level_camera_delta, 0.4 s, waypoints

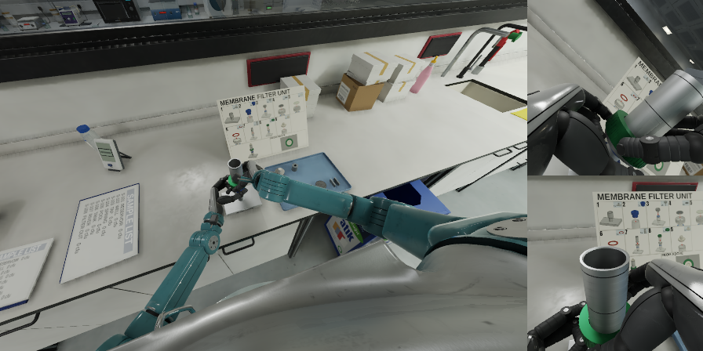R -88 502 381, -63 77 12, 19 0 98, 75, tips 15 2 124, 22 92 126, 4 92 125. L -98 525 378, 75 2 66, 66 0 -75, 47, tips 15 -4 125, 15 -89 125, 6 -43 74. Base. Camera 653, 0 78 62, 100 0 0

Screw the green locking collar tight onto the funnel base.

R500501500500500500493t500505500i500497500m500496500 L499497500500501501497t500497500i500503500m500500500 B500500500
